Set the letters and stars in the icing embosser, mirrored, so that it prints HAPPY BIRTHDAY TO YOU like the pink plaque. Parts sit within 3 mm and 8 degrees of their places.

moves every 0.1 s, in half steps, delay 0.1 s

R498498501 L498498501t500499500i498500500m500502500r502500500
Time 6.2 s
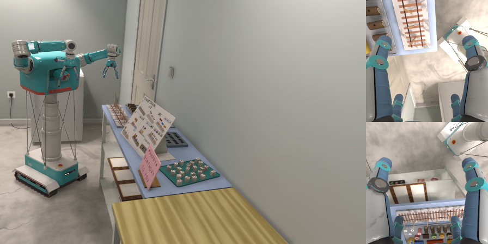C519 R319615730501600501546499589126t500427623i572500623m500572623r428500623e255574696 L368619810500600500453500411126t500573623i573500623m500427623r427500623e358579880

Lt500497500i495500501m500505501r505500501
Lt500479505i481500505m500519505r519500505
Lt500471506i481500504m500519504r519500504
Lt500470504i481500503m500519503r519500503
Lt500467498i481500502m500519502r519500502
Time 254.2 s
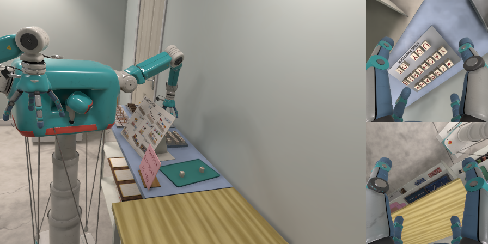C519 R402578445501600501581499558126t500427623i572500623m500572623r428500623e336556439 L495649693501600500457501590109t500571624i570500624m500449624r428500623e492542644

Lm500494501
Lm500494500
Lm500494500
Lm500493500
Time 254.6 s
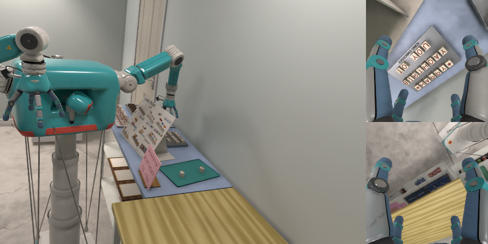C519 R402578445501600501581499558126t500427623i572500623m500572623r428500623e336556439 L495649693501600500457501590118t500573623i573500623m500441625r427500623e492542644

Lm500494500
Lm500494499
Lm500493499
Lm500494499
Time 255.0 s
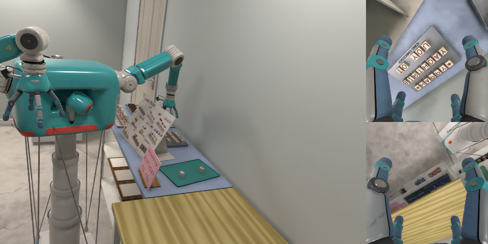C519 R402578445501600501581499558126t500427623i572500623m500572623r428500623e336556439 L495649693501600500457501590126t500573623i573500623m500434625r427500623e492542644

Lm500496499
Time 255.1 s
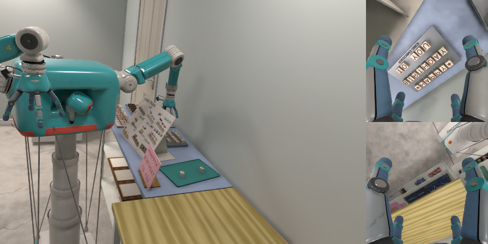C519 R402578445501600501581499558126t500427623i572500623m500572623r428500623e336556439 L495649693501600500457501590126t500573623i573500623m500431624r427500623e492542644

done
